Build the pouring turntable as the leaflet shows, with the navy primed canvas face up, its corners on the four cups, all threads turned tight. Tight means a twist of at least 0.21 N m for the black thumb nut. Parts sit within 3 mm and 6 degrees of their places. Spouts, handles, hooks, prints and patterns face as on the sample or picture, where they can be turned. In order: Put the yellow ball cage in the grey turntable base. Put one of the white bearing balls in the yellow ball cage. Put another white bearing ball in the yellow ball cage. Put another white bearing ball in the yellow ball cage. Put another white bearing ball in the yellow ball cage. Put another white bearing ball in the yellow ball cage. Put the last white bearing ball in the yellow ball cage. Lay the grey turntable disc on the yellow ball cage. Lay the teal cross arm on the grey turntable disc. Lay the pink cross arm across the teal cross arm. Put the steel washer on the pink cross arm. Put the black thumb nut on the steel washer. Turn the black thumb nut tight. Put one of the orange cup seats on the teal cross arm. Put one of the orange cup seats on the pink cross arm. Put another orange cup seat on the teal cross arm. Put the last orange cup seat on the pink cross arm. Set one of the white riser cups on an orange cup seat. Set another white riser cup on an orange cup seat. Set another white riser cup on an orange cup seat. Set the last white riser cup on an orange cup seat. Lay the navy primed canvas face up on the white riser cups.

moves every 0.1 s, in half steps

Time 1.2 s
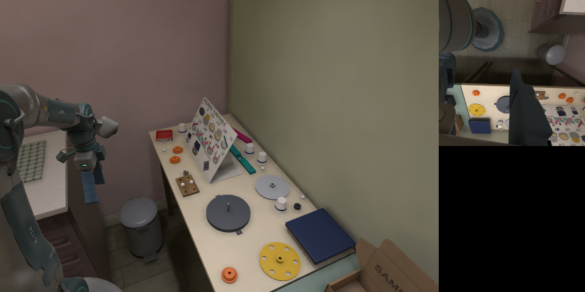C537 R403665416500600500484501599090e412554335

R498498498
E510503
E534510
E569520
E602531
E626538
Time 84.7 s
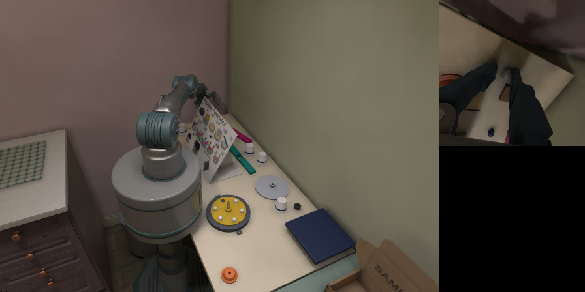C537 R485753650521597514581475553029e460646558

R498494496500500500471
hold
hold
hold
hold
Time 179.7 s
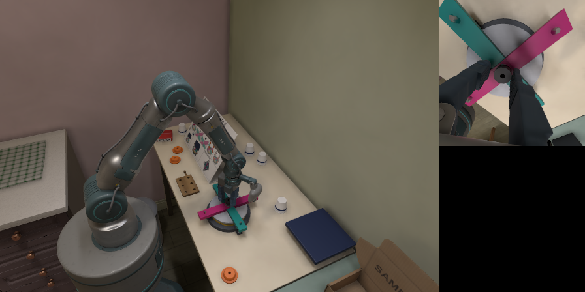C537 R514736456500600500590500456041e467591434

R504498514500388500500
R499498515500388500500
R497498517500390498500
R493498516500390498500
R491498514500390500500
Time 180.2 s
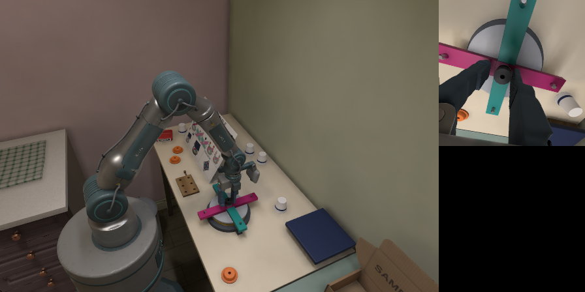C537 R514736461500600500587500550041e467592437

R488496512500388500500
R486496510500388500500
R483498505500390500500
R482498502500390500500
R483498500500390500500
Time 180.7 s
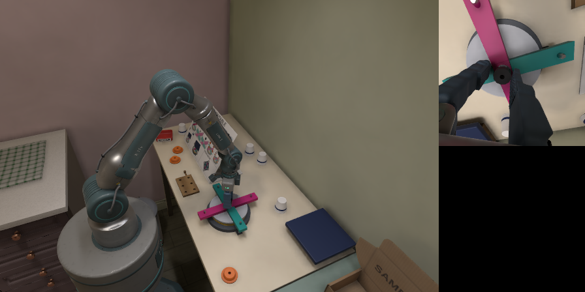C537 R511736463500600500507500600041e465591438

R481496497500388500500
R482498494500388500500
R484498490500388500500
R485498489500390500500
R486498485500390500500
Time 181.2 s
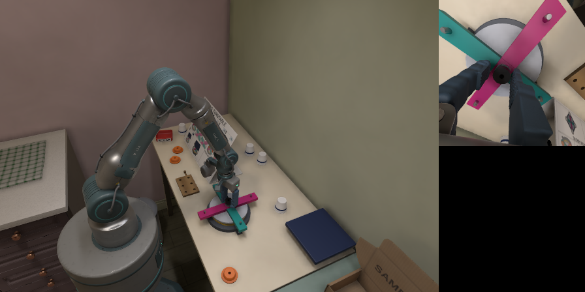C537 R507736461500600500421500561041e463590438

R489496483500390500500
R493496481500388500500
R497498482498388501500
R501498482498388500500
R505498482500390500500
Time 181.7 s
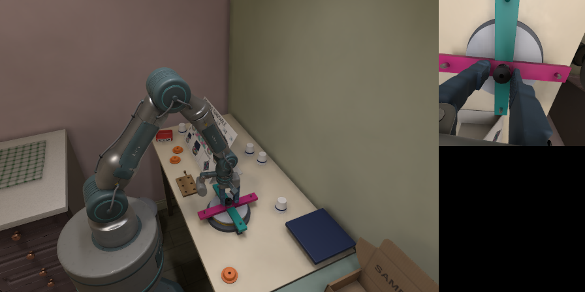C537 R506736457500600500405500468041e463589436

R506498483500390498500
R509498484499388497500
R511498488498388499500
R513496490500390500500
R515498493500396500500
